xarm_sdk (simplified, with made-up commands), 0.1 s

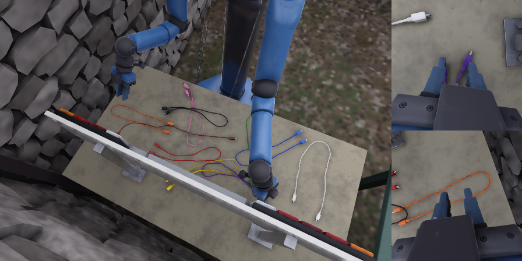R 530 -219 155, 53 0 -85, 0 -100 0, 26. L 520 526 52, 6 42 -91, 99 -12 0, 37. Base. Camera 743 393 1042, -27 -26 -93, -59 81 -5
right.set_servo_cartesian([530.4, -218.8, 154.7, -179.8, -31.9, 0.0])
right.set_gripper_position(235)
left.set_servo_cartesian([519.7, 526.3, 52.0, 179.7, -25.0, 83.0])
left.set_gripper_position(333)
base.move(0.0, 0.0, 0.0)

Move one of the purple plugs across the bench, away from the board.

right.set_servo_cartesian([530.2, -219.1, 154.9, -179.8, -31.9, -0.1])
left.set_servo_cartesian([519.6, 526.3, 52.1, 179.7, -25.0, 83.0])
left.set_gripper_position(232)
base.move(0.2, 0.1, 0.0)
